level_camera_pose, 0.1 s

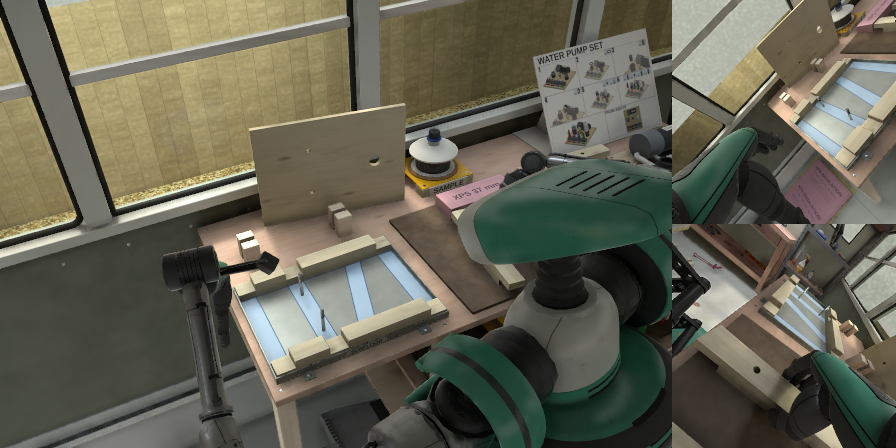R 297 915 1087, -2 100 0, -93 -2 -38, 32, tips 17 25 124, 20 72 125, 4 71 125, -13 70 122, -28 70 109. L -227 723 718, -1 100 0, 16 0 -99, 96, tips 15 12 123, 21 -106 124, 4 -106 125, -13 -107 122, -28 -104 102. Base. Camera 950, -3 60 80, 100 6 0
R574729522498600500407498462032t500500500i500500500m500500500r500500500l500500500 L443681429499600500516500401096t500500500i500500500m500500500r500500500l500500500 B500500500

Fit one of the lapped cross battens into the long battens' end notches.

R573724521498600500407498462017t503540482i500472491m501486496r500493498l500497500
